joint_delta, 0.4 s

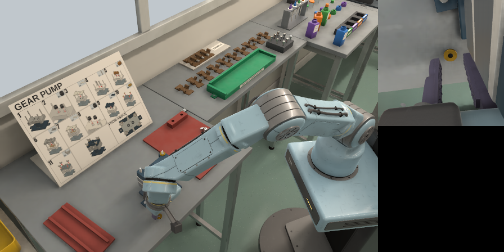R joints -28 55 -23 79 0 51 40, 672 142 29, 12 -13 -99, -74 -68 0, 26. Torso joints 532. Base. Camera 641 688 884, -9 -73 -68, -99 12 0

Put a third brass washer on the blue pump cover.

R505512504501507484501500 B500500500
